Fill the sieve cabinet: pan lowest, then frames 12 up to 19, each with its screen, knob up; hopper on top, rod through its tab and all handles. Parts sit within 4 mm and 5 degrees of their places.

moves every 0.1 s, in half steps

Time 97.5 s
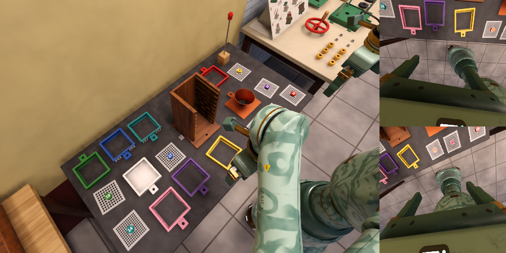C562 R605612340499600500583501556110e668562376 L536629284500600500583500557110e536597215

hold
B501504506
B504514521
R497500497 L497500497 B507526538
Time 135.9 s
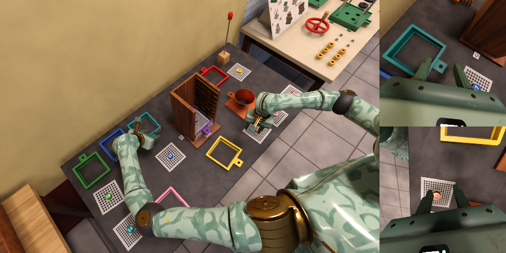C562 R572711355500600500406500535049e645658355 L455710351529577557590500455054e469655259

B506545424
B505542429
B504539435
B504535442
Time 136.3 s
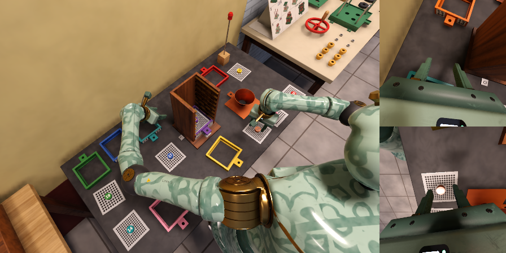C562 R578711359500600500417500556049e648658342 L463710383542577549576500435054e456655286

B503530451
B503525461
B502518470
B501511481
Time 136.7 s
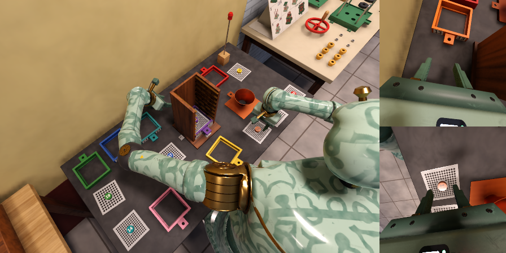C562 R581711361500600500425500566049e649658335 L470710398547577543567500426054e451655303

B500505492
hold
hold
hold
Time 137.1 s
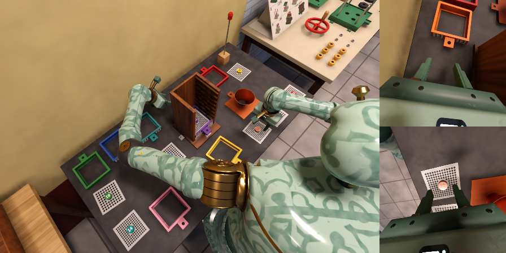C562 R581711361500600500426500567049e648658334 L471710400548577543566500425054e451655305

hold
L515498508
L532498519
L553498533
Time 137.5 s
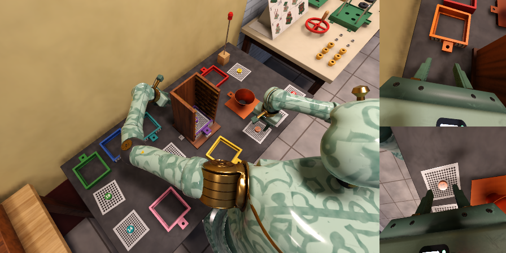C562 R581711360500600500426500567049e648658334 L475710403548577543566500425054e452656307

L565498540500498500500
L558498536
L539496524
L519498512
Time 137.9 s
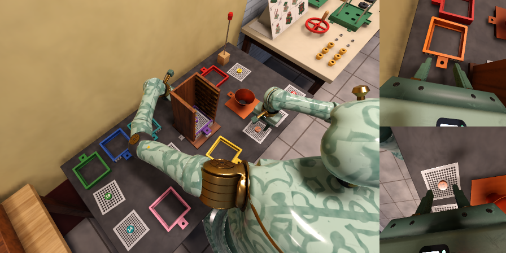C562 R581711361500600500426500567049e648658334 L485710409548577543567500426054e457659313

hold
L501498499
hold
R501502499 L501500499
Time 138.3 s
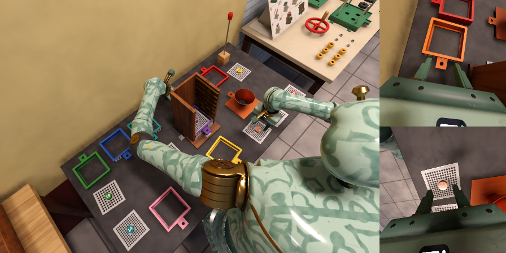C562 R581711361500600500426500567049e648658334 L486710410548577543567500426054e457659314

R503512500 L504512502
R504526502 L508524506
R506538503 L510536507500502500500
R506544503 L508542506
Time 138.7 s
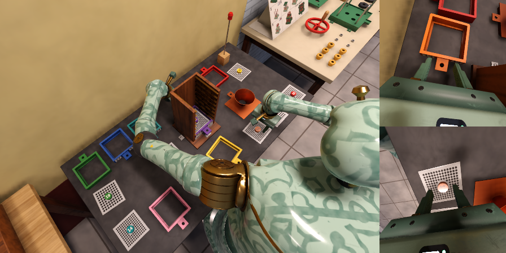C562 R582716361500600500426500567049e648661333 L487715411548577543567500425054e460662315

R503536500 L506536503
R501524499 L503524500
R499512499 L499510499
hold
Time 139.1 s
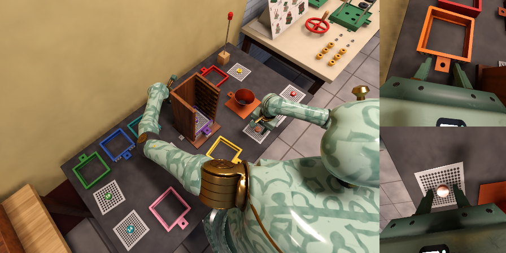C562 R582722361500600500426500567049e648664331 L488720411548577543566500425054e462664317

hold
R501498499500500500465 L501498499500500500462
hold
hold
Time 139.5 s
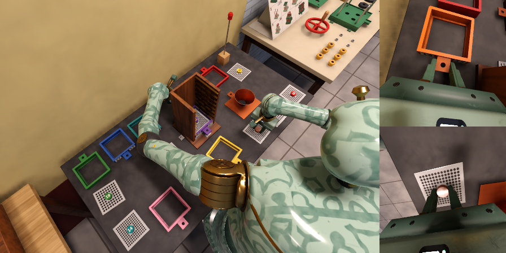C562 R582722361500600500426500567027e648664331 L488720411548577543566500425031e462664317

hold
R500496500 L500496500
R500478500 L500478500
R500456500 L500456500
R501448499 L500446500
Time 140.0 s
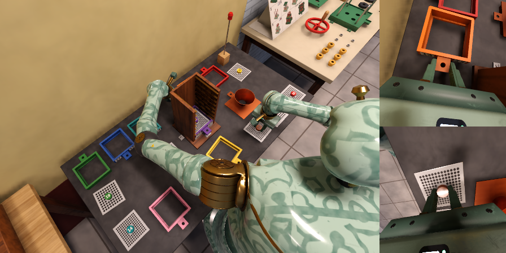C562 R582716361500600500426500567027e649662332 L488715411548577542567500425031e461662316

R501452499 L500450500
R500470500 L500470500
hold
L501498499
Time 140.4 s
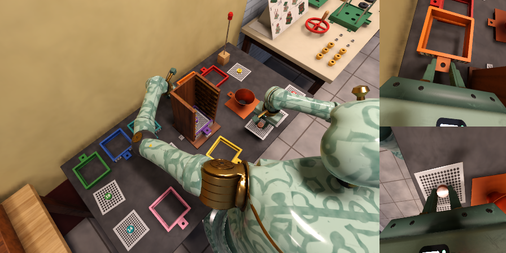C562 R582711361500600500426500567027e649658334 L488710411548577542566500425031e459660316

hold
R500498497 L501496499
R500490489 L503478503501500499500
R499478479 L507456507500500497500
R497464465 L512426510499502496500
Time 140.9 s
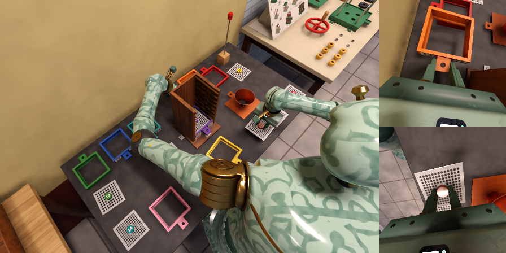C562 R582709359500600500426500567027e650656335 L489705412549576542566499425031e459658316

R496458457 L517406512496500496500
R497462462 L519396512496500496500
R499474473 L525396512
R500486486 L529396508497502497500
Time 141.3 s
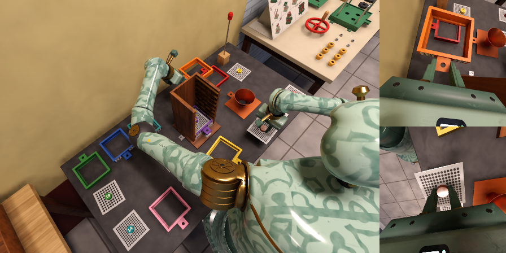C562 R581702352500600500426500567027e652651336 L492687414550576540566496425031e458651320

L535396503497502497500e502456523
L543398496497502497500
L547402489497502500500
L554408482
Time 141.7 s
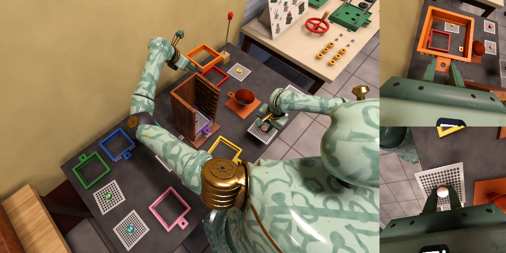C562 R581701351500600500426500567027e652650336 L501663414551577538565494424031e459642325

L559412475499502501500
L562418467
L564424460500502503500
L565428450501502501500
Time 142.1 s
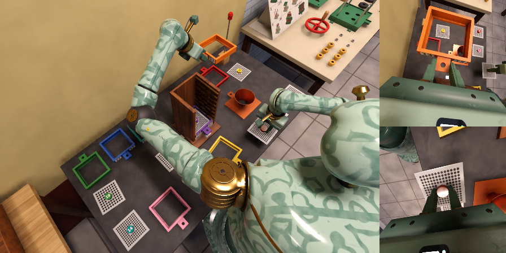C562 R581701351500600500426500567027e652650336 L514646407550579537565495424031e460635327

L566432444503502500500
L564436440504500502500
L563440436506500500500
L560442433504498499500
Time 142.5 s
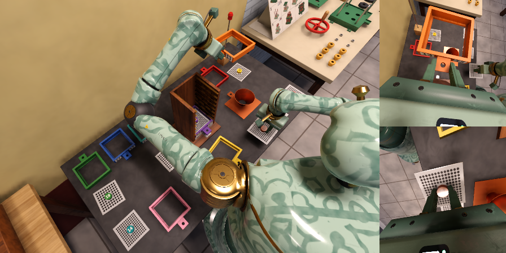C562 R581701351500600500426500567027e652650336 L527633394548578540565499424031e460629328

L554444435506498497500
L544456448
L529470464503500497500
L515484481
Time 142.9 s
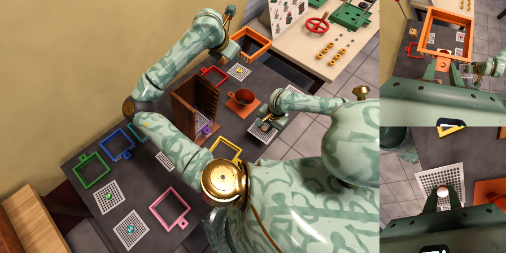C562 R581701351500600500426500567027e652650336 L536624384548577543566500425031e460624328

hold
hold
hold
B500499502
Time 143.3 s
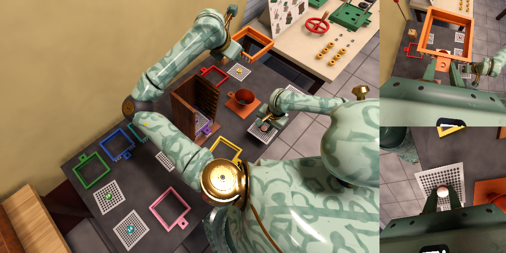C562 R581701351500600500426500567027e652651336 L537623383548576543566500425031e460624328

B499496509
B497492520
B496488531
B495485541
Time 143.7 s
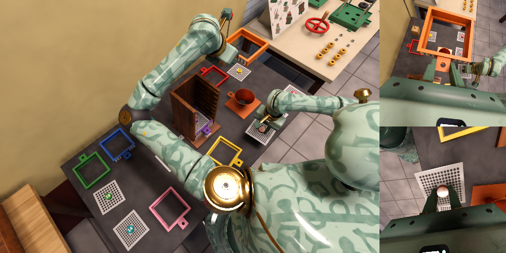C562 R579701350500600500422500563027e650650339 L533623379546576545570500429031e459624321

B494481550
B494477558
B493474566
B492473572
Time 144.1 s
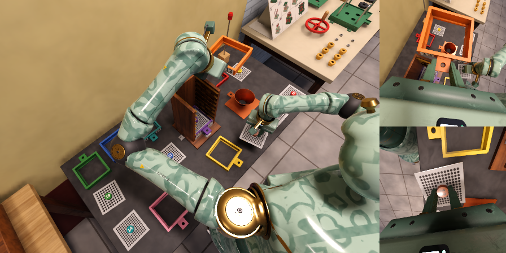C562 R569701345500600500412500547027e643650347 L519623365536576553583500444031e458624297

B492471576
B492469579
B492469581
B492469581
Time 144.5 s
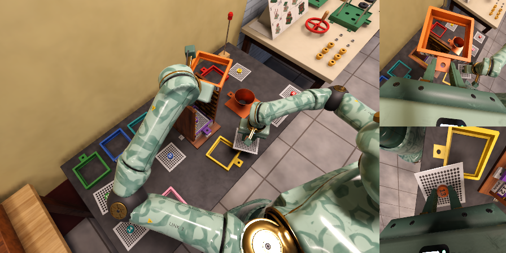C562 R559701337500600500403500525027e630650356 L506623344523576561594500465031e462624264

B492469579
B491470576
B492472572
B493474567
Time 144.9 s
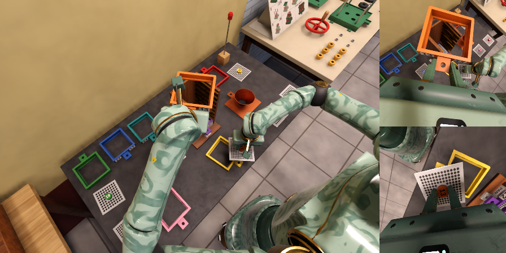C562 R552701327500600500400500502027e617650361 L498623322509576564599500486031e474624234

B494477561
B494480553
B495483543
B496487533
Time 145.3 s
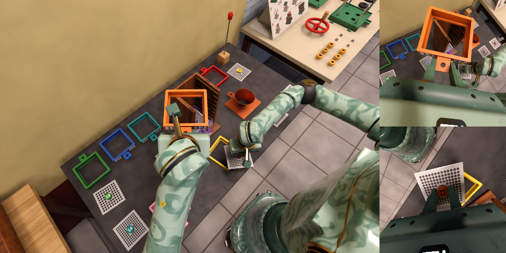C562 R549701320500600500401500488027e607650363 L496623306499576565600500501031e486624214

B497491523
B498496513
hold
hold
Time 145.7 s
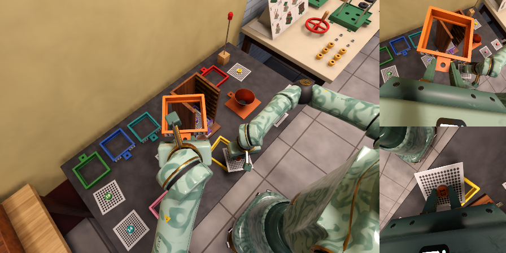C562 R548701318500600500401500484027e604650363 L496623303497576565600500505031e490624209

hold
hold
hold
hold
R491498505499514501500 L502520493499496499500
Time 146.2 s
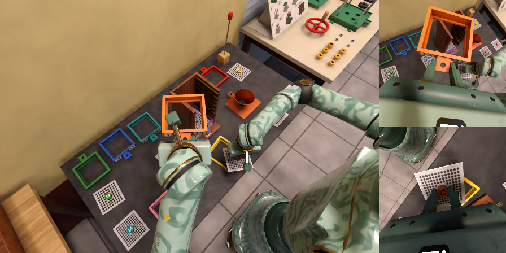C562 R548701318500600500401500484027e604650363 L496623303497576565600500504031e490624209

R480494513497530500500 L502548484496490498500
R467488520494546500500 L501576475493484498500
R457484524492558500500 L502596468490480498500
R454476530490566498500 L505606465490478498500
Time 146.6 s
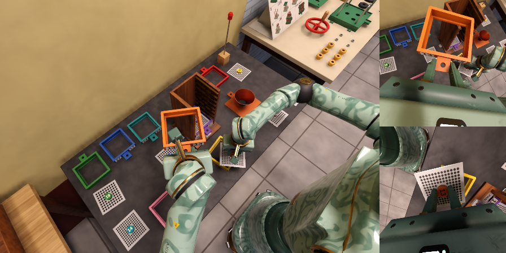C562 R543700321500600497401500510027e602648363 L496636299492579561599499514031e491629202

R454468532489568497500 L507608466490478498500
R452458539487566495500 L511608468490476498500
R452454545486562494500 L515608469492476500500
R462460541489548494500 L522608474493474501500
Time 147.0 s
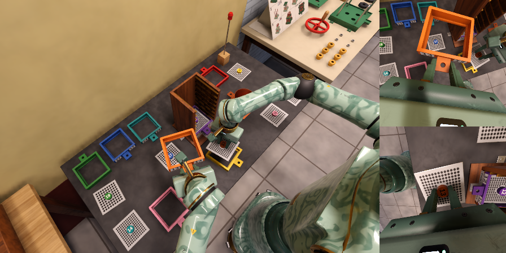C562 R531691330500599486421508560027e599641362 L498662292481583552594500533031e494635195

R474470530493532496500 L526608478494474503500
R485484516497516497500 L536606486494474505500
R497494506 L544600494497472506500
L556592508500472506500
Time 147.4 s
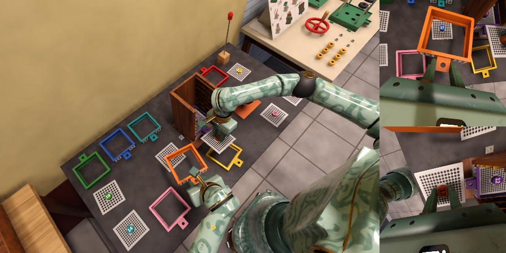C562 R527688334500599483431512571027e597637361 L504685289469584544585505552031e494645198

L566580521501474507500
L577562538504478507500
L582546552508482506500
L586528565511486503500
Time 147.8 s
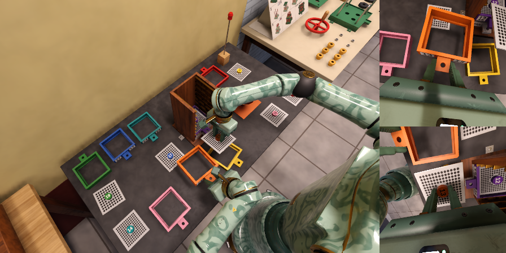C562 R527688334500599483431512571027e598637361 L517699295458582540576507564031e497662218

L584512572510490502500
L581500578510496499500e547540612
L575492577510498499500e548526601
L560490564510500499500e541516576
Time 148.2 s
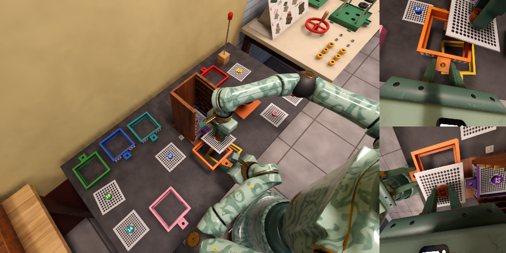C562 R528688334500599483431512571027e598637361 L534701311455578543572503569031e508672242

L544492544
L521494522
hold
hold
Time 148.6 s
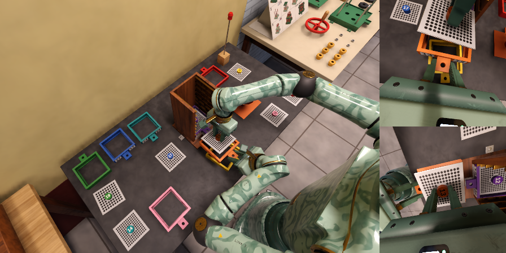C562 R528688334500599483431512571027e598637361 L542700319455577546572500569031e512674249

hold
R500498500
hold
L501500499
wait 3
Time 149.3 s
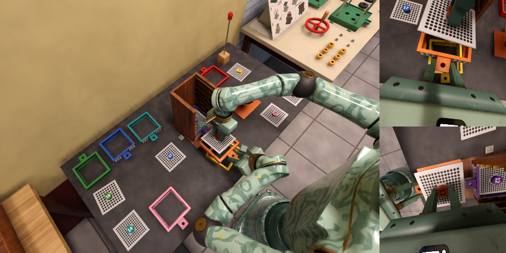C562 R527688335500599483431512571027e598637361 L542700319455577546572500569031e512674249

R507510493
R513520491501502501500
R510524493
R504524499
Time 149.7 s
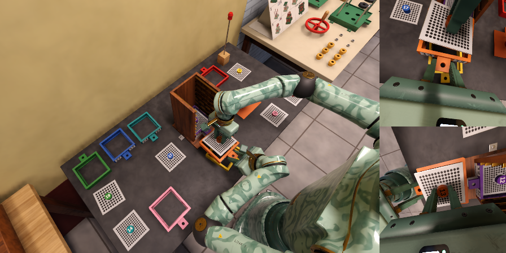C562 R529691333499599484431511572027e599640362 L542700319455577546572500569031e512674249

R500524500
R500522503
R501518501510500502500
R501518499520500501500
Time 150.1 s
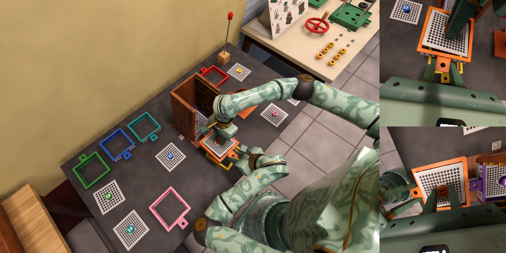C562 R529696334499599486431509572027e599642362 L542700319456577546572500569031e512674249

R500516497524500499500
R500514497521500499500
R501508499513500499500
R501502499504500499516
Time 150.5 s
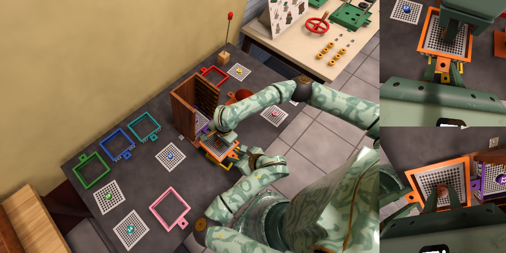C562 R529699333499600500431499572027e597642359 L542700319455577546572500569031e512674249

hold
hold
hold
R501496499
R501480499 L500498500503500500500
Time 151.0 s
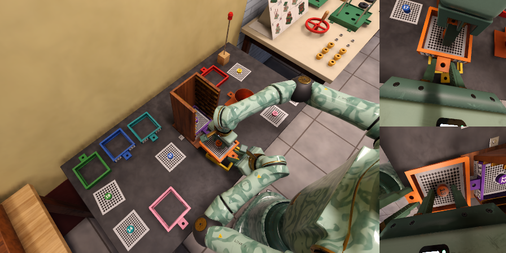C562 R529699333500600500431500573043e596641359 L542700319456577546572500569031e512674249

R500464500
R500458500
R500462500 L501498499
R501476499
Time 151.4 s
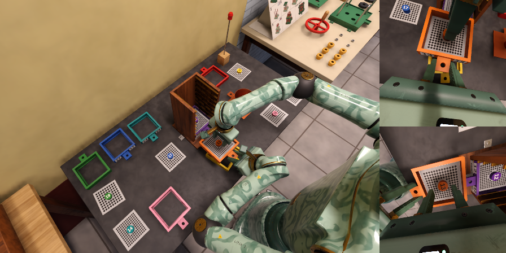C562 R529692333500600500431499573043e596637360 L542700319456577547572500569031e512674249

R501490499
hold
hold
R514498512 L496506523500500503500
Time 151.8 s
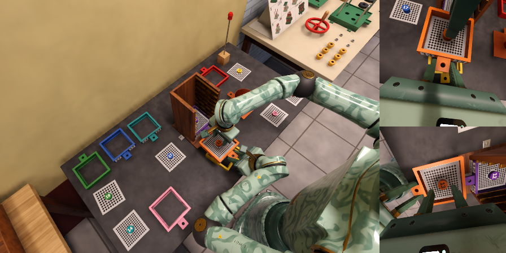C562 R529690333500600500431500573043e596636360 L542700319456577547572500569031e512674249

R529496525 L494514544
R548494545e547506541 L496514551
R560492559 L496510542501500501500
R569492565 L493504528
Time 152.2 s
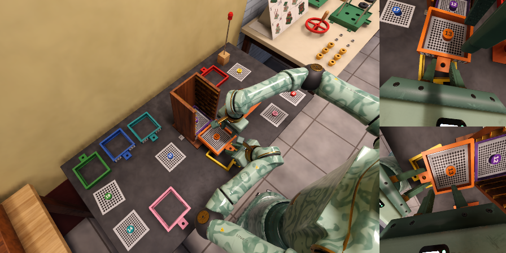C562 R540689344499600500431499573043e606636368 L540703329455576546572501570031e514673254

R570492563 L491500520
R569492565 L490498515
R566492562 L488498514
R552494547 L485496514501500501500
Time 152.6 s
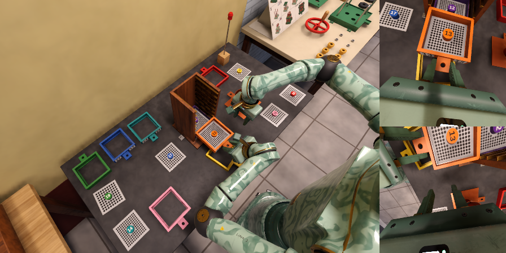C562 R552688356499600500431499573043e622636378 L538704332455576546572501569031e513671255

R534496531 L485498514
R516498515 L484498515
L481498518
L478496523e491484508
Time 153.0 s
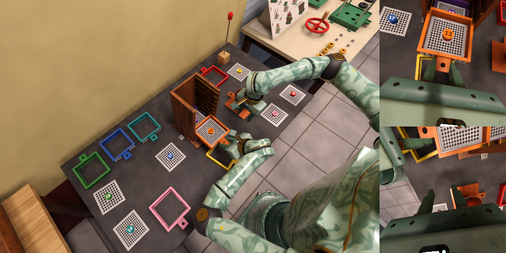C562 R557688360500600500431499572043e627635380 L534703336455576546572501570031e512670256

R500498500 L472498529e491482511
L458498542e494480514
L446498556501500501500e497476517
L440498562e499474523
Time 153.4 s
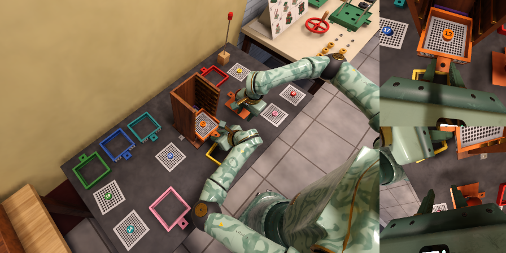C562 R557687360500600501431499573043e627635380 L524703347454576546572501570031e511665259

L440498562501500501510
L452498548
R501498499 L468498533501500501514
L482498516
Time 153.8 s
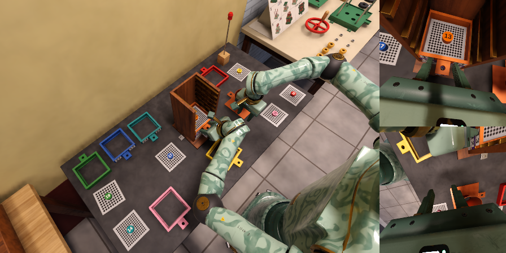C562 R557687360500600501431499573043e627635380 L516703355454576546572501570050e512661264

L493498504
L497492497
L507484490
L519476479
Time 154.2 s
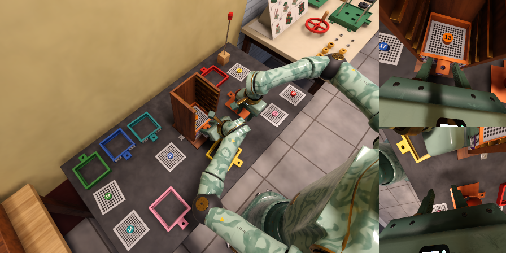C562 R557688360500600500431500573043e627635380 L516701354454576546572501570050e512661263

L526470473
L523472475e490492493
L518480484
L510490490
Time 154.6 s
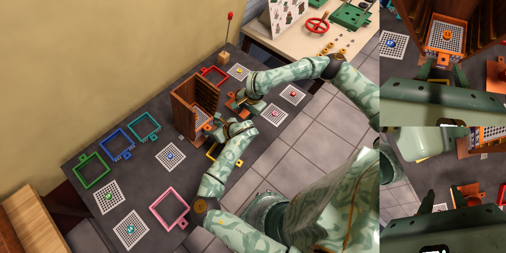C562 R557687360500600500431499573043e627635380 L520696350454576546572501570050e510660262

hold
hold
hold
L486502483500500497500
L470504462
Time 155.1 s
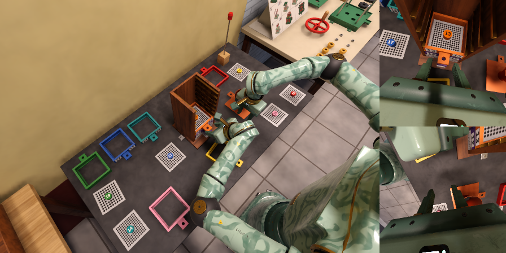C562 R557687360500600500431499573043e627635380 L521696349454576546572501570050e509660260

L450508440499500499500
L436510426
L429512418499500499500e455490405
L428512414
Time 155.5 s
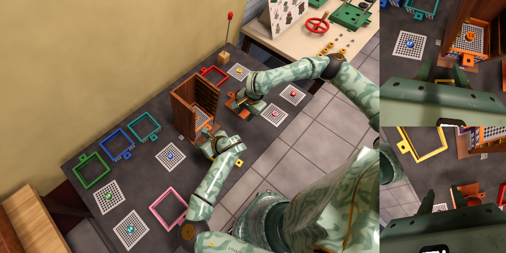C562 R557687360500600500431499573043e627635380 L507698334455577546572500570050e500660243

L428512414499500499500
L428512414
L428510417496500498500
L428512417
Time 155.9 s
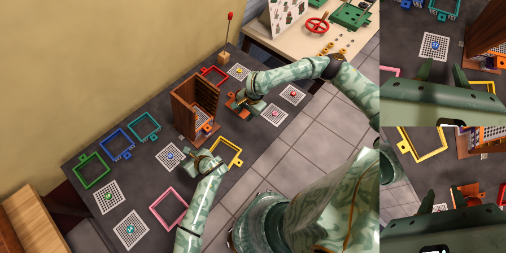C562 R557687360500600500431499573043e627635380 L494701318456578545572500570050e495657221

L428512417499500499500
L428512414499500499500e499466408
L428510414
L426510416499500499500
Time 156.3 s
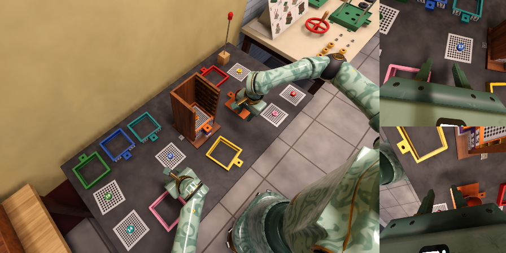C562 R557687360500600500431499573043e627635380 L476704297457579544572500569050e495650202

L426512416497500497500
L428512414
L429512416
L429512416499500499500
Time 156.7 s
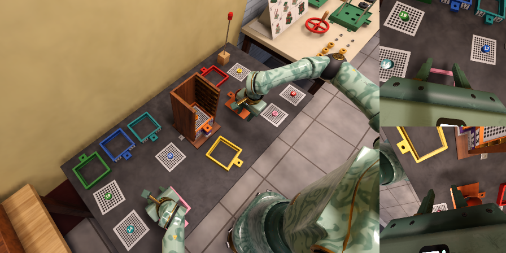C562 R557687360500600500431499573043e627635380 L461706279459580543572500569050e498644187

L428512414
L428510414497500500500
L429510416497500500500
L433510420
